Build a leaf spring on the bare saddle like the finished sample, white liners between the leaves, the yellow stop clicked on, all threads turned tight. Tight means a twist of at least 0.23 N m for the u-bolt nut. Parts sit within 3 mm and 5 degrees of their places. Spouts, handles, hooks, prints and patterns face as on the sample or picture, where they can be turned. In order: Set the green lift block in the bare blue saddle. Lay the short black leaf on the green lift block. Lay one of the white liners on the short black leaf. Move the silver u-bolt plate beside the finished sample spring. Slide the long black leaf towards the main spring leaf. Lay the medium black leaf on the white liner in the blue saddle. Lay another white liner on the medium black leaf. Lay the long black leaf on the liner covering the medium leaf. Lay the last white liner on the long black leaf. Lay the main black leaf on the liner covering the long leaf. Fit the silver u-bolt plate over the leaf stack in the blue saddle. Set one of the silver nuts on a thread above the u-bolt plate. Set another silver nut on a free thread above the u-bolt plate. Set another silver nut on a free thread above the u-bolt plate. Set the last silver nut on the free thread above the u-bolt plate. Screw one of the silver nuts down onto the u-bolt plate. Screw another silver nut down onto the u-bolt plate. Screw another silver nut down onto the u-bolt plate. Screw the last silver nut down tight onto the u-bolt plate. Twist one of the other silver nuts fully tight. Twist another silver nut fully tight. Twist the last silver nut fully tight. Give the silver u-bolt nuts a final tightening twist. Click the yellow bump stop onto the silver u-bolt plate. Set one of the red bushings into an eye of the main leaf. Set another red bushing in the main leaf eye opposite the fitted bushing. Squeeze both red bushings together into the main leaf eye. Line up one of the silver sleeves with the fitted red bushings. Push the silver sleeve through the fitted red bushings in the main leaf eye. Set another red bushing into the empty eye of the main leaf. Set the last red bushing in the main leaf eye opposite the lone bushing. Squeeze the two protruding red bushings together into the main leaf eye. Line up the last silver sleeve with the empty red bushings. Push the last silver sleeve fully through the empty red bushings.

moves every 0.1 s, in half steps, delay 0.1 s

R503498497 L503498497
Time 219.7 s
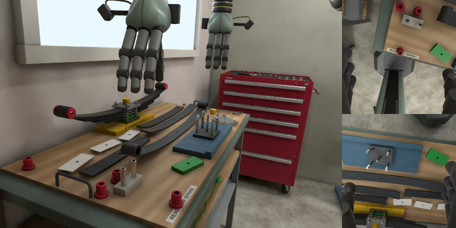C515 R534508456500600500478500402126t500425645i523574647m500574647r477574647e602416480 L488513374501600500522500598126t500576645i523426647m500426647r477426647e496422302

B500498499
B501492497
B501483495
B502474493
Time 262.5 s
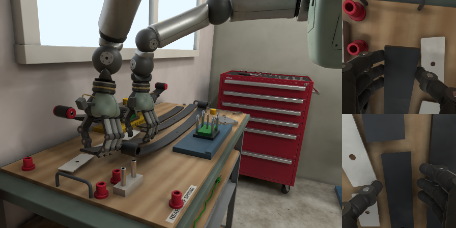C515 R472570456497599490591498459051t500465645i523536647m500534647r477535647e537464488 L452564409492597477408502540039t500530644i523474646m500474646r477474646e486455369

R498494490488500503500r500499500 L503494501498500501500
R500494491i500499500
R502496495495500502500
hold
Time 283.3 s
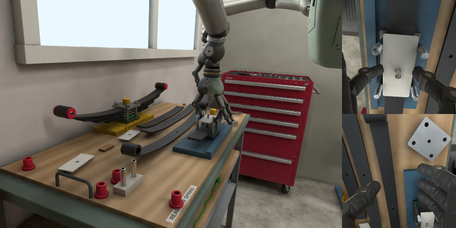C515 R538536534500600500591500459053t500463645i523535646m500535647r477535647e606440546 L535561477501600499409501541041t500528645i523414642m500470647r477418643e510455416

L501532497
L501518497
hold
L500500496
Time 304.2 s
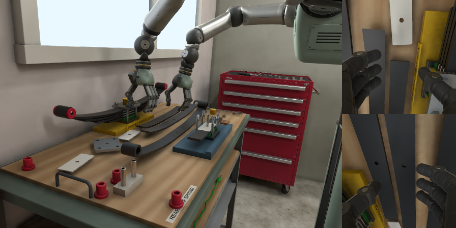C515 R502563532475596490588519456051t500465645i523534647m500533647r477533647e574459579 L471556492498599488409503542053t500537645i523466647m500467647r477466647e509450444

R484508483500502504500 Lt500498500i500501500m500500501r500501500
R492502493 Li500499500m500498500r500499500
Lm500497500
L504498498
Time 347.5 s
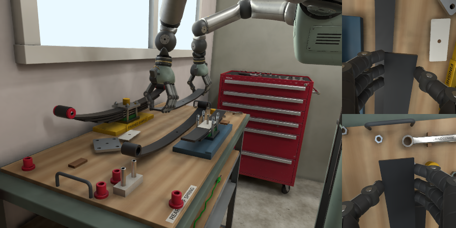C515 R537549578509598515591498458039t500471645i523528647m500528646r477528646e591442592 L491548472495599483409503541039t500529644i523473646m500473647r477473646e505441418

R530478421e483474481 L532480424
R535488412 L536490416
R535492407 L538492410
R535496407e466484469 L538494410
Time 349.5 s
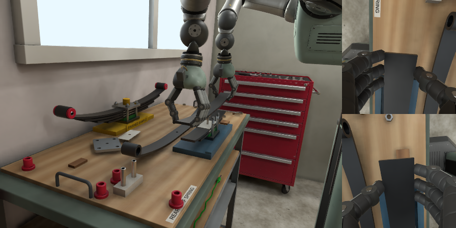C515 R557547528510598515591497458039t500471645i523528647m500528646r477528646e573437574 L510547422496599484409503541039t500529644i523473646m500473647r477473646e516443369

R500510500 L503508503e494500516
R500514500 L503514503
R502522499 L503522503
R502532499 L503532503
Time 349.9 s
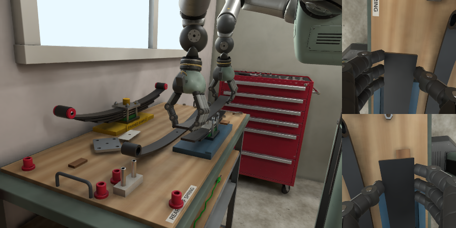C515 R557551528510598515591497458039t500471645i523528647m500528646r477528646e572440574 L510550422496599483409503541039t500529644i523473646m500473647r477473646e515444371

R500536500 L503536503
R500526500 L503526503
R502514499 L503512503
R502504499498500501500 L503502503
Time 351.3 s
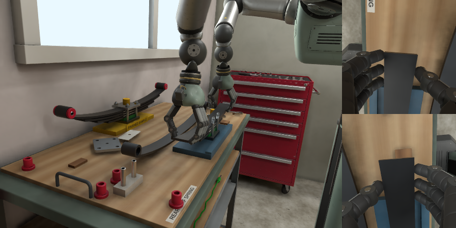C515 R557559528510599514591497458043t500469645i523530647m500530647r477530646e570445573 L510558422496599484409503541044t500532645i523470647m500470647r477471646e514448372

Rt500494500i500506500m500506500r500506500 Lt500506500i500494500m500494500r500494500
Ri500505500m500505500r500505500 Lr500495500
Ri500503500m500503500r500503500 Lt500503500i500497500
R503496501 L503494501m500499500
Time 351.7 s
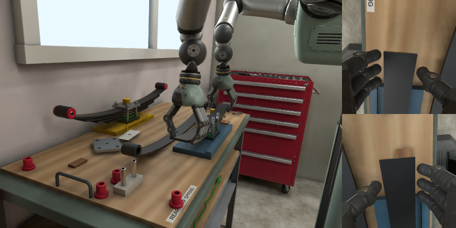C515 R557559528510599514591497458053t500464645i523535647m500535646r477535646e570445573 L510558422496599484409503541054t500536645i523465647m500465647r477466646e514448372

R503478501 L503470501
R503460501 L503446501
R503454501 L503458501
R505458502e509468500
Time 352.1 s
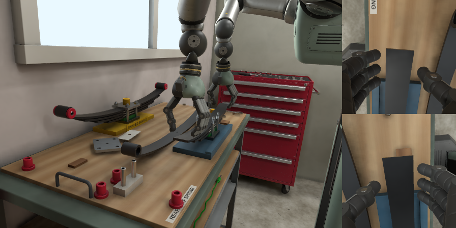C515 R557552528510599514591497458054t500463645i523535647m500535646r477535646e572441574 L510551422496599484409503541054t500536645i523465647m500465647r477465646e515445370

R503474501
hold
hold
hold
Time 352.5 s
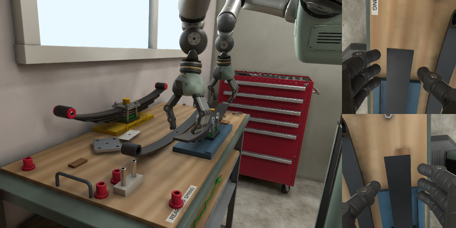C515 R557549528510599514591497458054t500463645i523535647m500535646r477535646e573438574 L510551422496599484409503541054t500536645i523465647m500465647r477465646e515445371

hold
hold
R503498503
R503500503 L503498503
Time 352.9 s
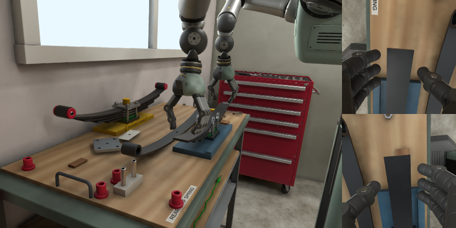C515 R557549528510599514591497458054t500463645i523535647m500535646r477535646e573438574 L510551422496599484409503541054t500536645i523465647m500465647r477465646e515445371

R503500503
hold
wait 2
Lt500502501i500496501m500498501r500496501
Lt500512503i500484501m500489502r500482502
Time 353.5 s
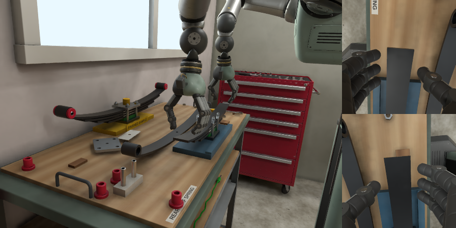C515 R557549528510599514591497458054t500463645i523535647m500535646r477535646e573438575 L510551422496599484409503541054t500536645i523465647m500465647r477465646e515445371

Lt500523504i500455496m500475503r500461499
Lt500532501i500450491m500467500r500446488
Lt500529498i500452482m500472498r500452482
Li500475487m500484497r500476488
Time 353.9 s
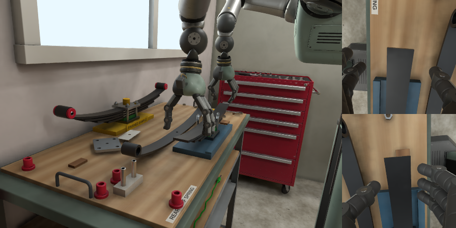C515 R557549528510599514591497458054t500463645i523535647m500535646r477535646e573438575 L510551422496599484409503541115t500565648i523414640m500433649r477412640e515445371

Lt500510497i500487491r500488491
Li500494496m500498499r500493494
Li500496497
R502496510 L494490507i500497497r500497498
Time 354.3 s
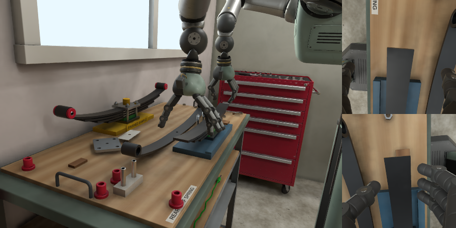C515 R557549528510599514591497458054t500463645i523535647m500535646r477535646e573438575 L510551422496599484409503541126t500574645i523399631m500426647r477399630e515445371

R503490527498500501500 L482480519r500498499
R503484551495500504500 L464484538504498500500t500497500m500503500e488484532
R502478573494500505500 L449504556506496499500t500493500m500507500
R503474589494500505500 L437518566506494499500t500490500i500499500m500509500
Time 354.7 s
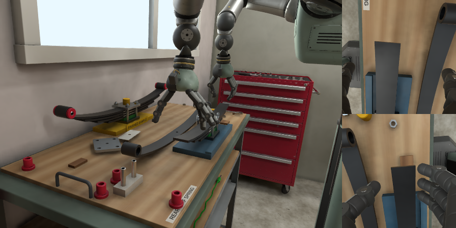C515 R557546538508599511591498458054t500463645i523535647m500535646r477535646e583436584 L502549430497599486408502540124t500572645i523398629m500430647r477397629e512442377

R502472598492500506500 L434524567506496499500t500489499m500510499
R503470599492500506500e601488558 L433526565506496499500t500491499m500510499
R503470599492500506500e595490545 L437524564506494499500t500493500m500510500
R503470593494500505500 L435524565509494500500t500494500m500510500
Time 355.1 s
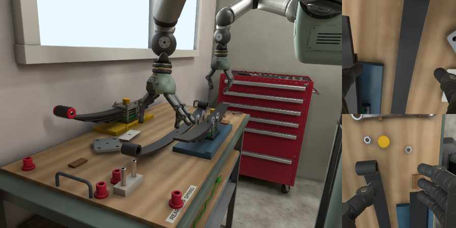C515 R557540560503600504591499458054t500463645i523535647m500535646r477535646e606433597 L487555445499600490407503536100t500560645i523397629m500443647r477397629e507446391

R503474580493500503500 L435524565509496500500t500494500m500511500
R502480563495500502500 L433526565509496500500t500493500m500512500
R500488539 L435524565507496501500t500493500m500512500
R500494520501500502500 L439522558507496501500t500492500m500512500e493522578
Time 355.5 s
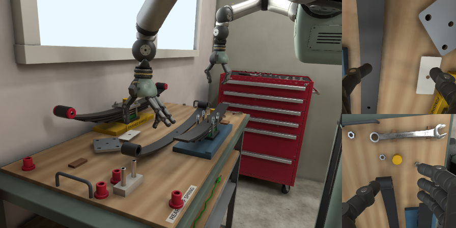C515 R557536575501600500591499459054t500463645i523535647m500535646r477535646e618434602 L472561460500600496406501533080t500554645i523397629m500456647r477397629e503452406

R502496505 L447518548506496499500t500492500m500505500e496520570
L461512535504496500500t500491500m500505500
L476508524t500491500m500504500
L489504509503500501500t500491500
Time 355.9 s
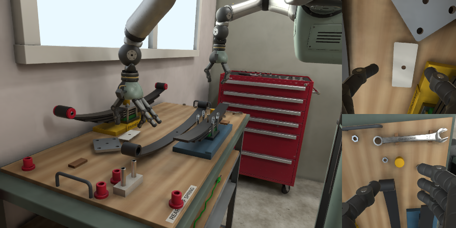C515 R557536576500600500591500459054t500463645i523535647m500535646r477535646e619434602 L463565469501600499405501530064t500545645i523397629m500464647r477397629e503456418

L496500502503500501500t500491500
Lt500498499m500506499
Lt500490498i500503502m500519496r500503502
Lt500498500i500501500m500499500r500501500
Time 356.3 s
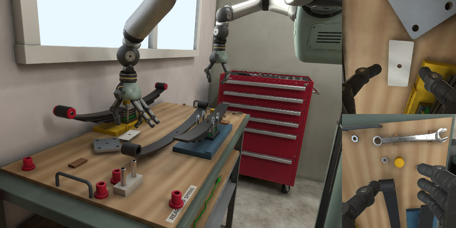C515 R557535576500600500591500459054t500463645i523535647m500535646r477535646e619434602 L462565470501600500405501530053t500539645i523397629m500468646r477397629e503456418

Lt500498500i500499499r500499499
R499498498 Lm500490502
R498498496 L501498497
hold
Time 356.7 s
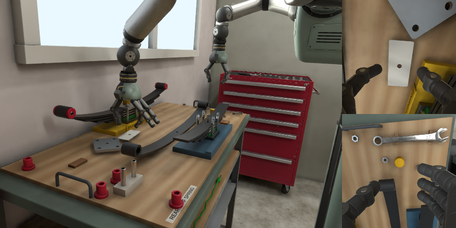C515 R557535575500600500591500459054t500463645i523535647m500535646r477535646e618434602 L462565470500600500405500530052t500536645i523397629m500466647r477397629e503456418

hold
L503500497
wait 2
L502504499
L502510499
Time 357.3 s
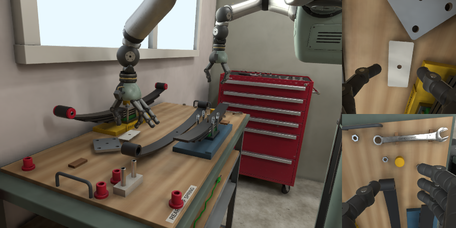C515 R557535575500600500591500459054t500463645i523535647m500535646r477535646e618434602 L462565469500600500405500530052t500536645i523397629m500466647r477397629e503456418

L504518498
L501524497
L501528497
L504530498
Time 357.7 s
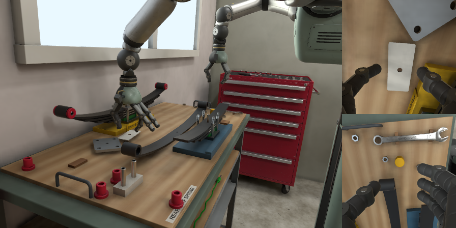C515 R557535575500600500591500459054t500463645i523535647m500535646r477535646e618434602 L462570470501600500405501530052t500536645i523397629m500466647r477397629e503460420

L504526498
L502520499
L502516499
L502508499
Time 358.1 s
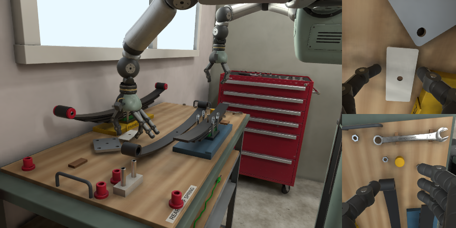C515 R557535575500600500591500459054t500463645i523535647m500535646r477535646e618434602 L462576470501600500405501530052t500536645i523397629m500466647r477397629e504463421

L502502499
Lt500498500m500502500
Lt500495500m500505500
hold
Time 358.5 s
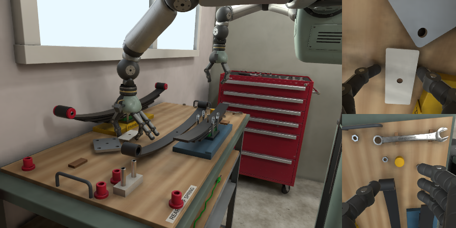C515 R557535575500600500591500459054t500463645i523535647m500535646r477535646e618434602 L462576470501600500405501530052t500535645i523397629m500466646r477397629e504464422

Lt500495500
Lt500495500m500505500
Lt500495500m500505500
Lt500495500m500505500
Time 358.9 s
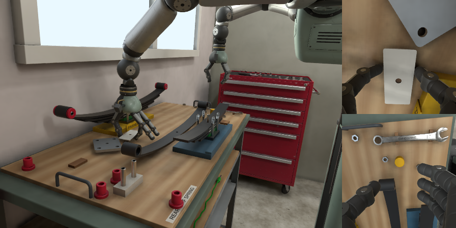C515 R557535575500600500591500459054t500463645i523535647m500535646r477535646e618434602 L462576470501600500405501530044t500530645i523397629m500469647r477397629e504464422

Lt500499500m500501500
Lt500497499i500502502m500506499r500502502
Lt500495499i500506505m500509498r500506505
hold
Lt500495499i500506505m500509498r500506505
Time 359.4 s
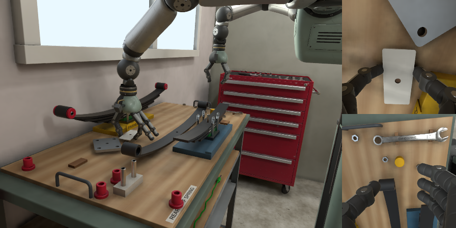C515 R557535575500600500591500459054t500463645i523535647m500535646r477535646e618434602 L462576470500600500405500530041t500529645i523402633m500471646r477402633e504464422

Li500506505r500506505
Li500506505r500506505
hold
L503498497
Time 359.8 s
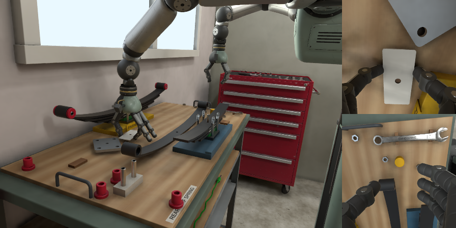C515 R557535575500600500591500459054t500463645i523535647m500535646r477535646e618434602 L462576470500600500405500530041t500529645i523407637m500471646r477407637e504464421

L503480497
L504456498
L511434500
L526426499500502500500
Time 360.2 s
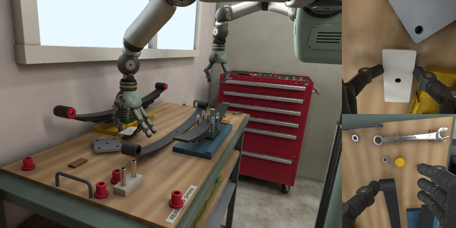C515 R556535575500600500591500459054t500463645i523535647m500535646r477535646e618434602 L463568470500600500405500530041t500529645i523409638m500471646r477409638e503458418

L550436499
L575456501500502500500
L587468503500504500500e503472472
L591470503499504498500
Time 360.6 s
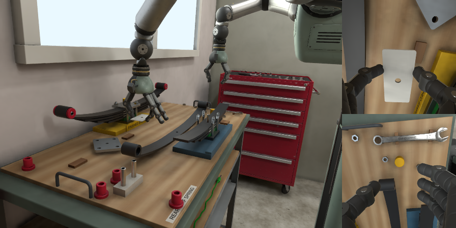C515 R557535575500600500591500459054t500463645i523535647m500535646r477535646e618434602 L475558470499600500405499532041t500529645i523409638m500471646r477409638e503452411

L594472504499504498500
L594472504500504500500
L594472504500504500500
L594472504501504497500
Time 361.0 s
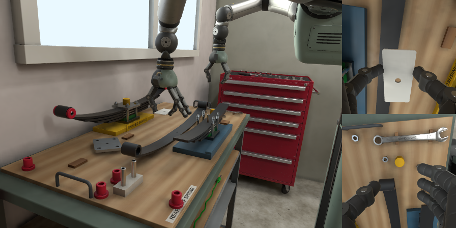C515 R557535575500600500591500459054t500463645i523535647m500535646r477535646e618434602 L498551471499600500407499536041t500529645i523409638m500471646r477409638e504446405

L592472505501504497500
L592472505499504498500e501482513
L594472504499506498500e502478519
L594474504
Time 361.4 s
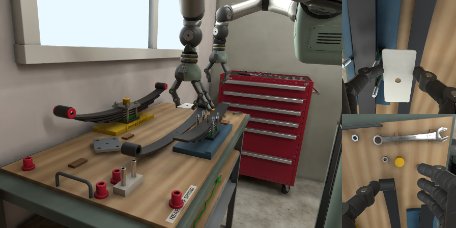C515 R557535575500600500591500459054t500463645i523535647m500535646r477535646e618434602 L518545472500600500408500539041t500529645i523409638m500471646r477409638e505442407

L585484503500504500500
L571500501
L544524500
L515540500
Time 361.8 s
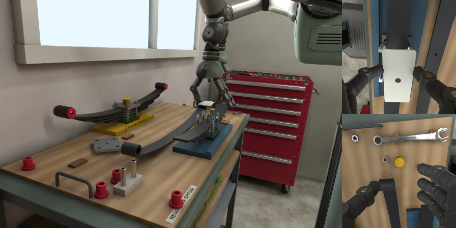C515 R557535575500600500591500459054t500463645i523535647m500535646r477535646e618434602 L533545473499600500409500540041t500529645i523409638m500471646r477409638e504443413

L501530497
L500510496
L503500497
hold
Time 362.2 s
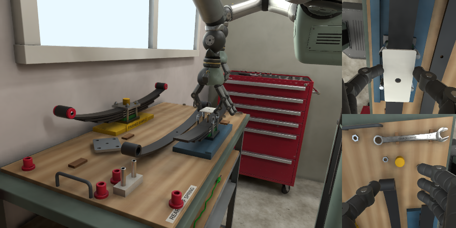C515 R556535575500600500591500459054t500463645i523535647m500535646r477535646e618434602 L533549473500600500408500540041t500529645i523409638m500471646r477409638e504446414

L501500497502502499500
L500506496504504498500
L498512495507506497500
L498514495507506497500
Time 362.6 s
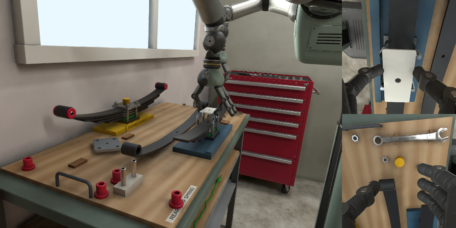C515 R557535576500600500591500459054t500463645i523535647m500535646r477535646e618434602 L533551473501600503410500543041t500529645i523409638m500471646r477409638e504448411

L500514496505504498500
L503516497504502498500
L501518497
L501528497
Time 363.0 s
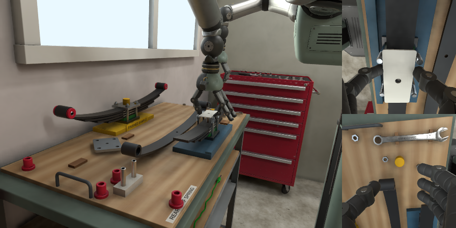C515 R557535575500600500591500459054t500463645i523535647m500535646r477535646e618434602 L533554472503600505410500545035t500527645i523409638m500475645r477409638e503451408

L501536497t500495499m500506499e499518512
L501532497t500495499m500504500e499514512
L502518499t500499501i500489491m500498502r500489491e499516503
L499512498t500498501m500499503e500512500
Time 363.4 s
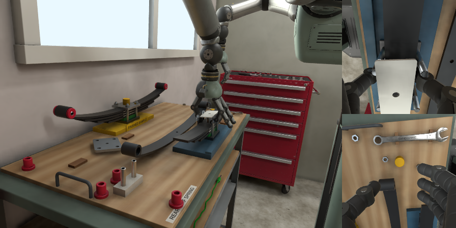C515 R557535575500600500591500459054t500463645i523535647m500535646r477535646e618434602 L533560472503600505410501545026t500523644i523408638m500480644r477408638e503453410

L499512498t500498501
Lt500497501m500500503
Lt500496501r500497497
R499498498 Lt500505501i500498498m500495503
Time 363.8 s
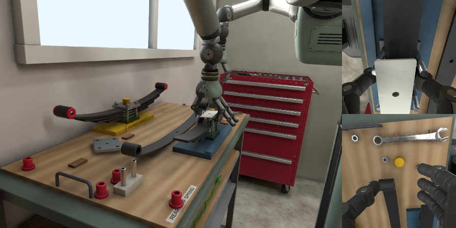C515 R557535575500600500591500459054t500463645i523535647m500535646r477535646e618435602 L533559472503600505410500545025t500522645i523399631m500479645r477400631e503454409

L501510497t500510500m500490502
L501504497t500516500i500498498m500485503r500496497
L501502497t500521500m500478503
L504500498t500515499i500497497m500474502r500497498
L508498499500500500500t500506500m500474502
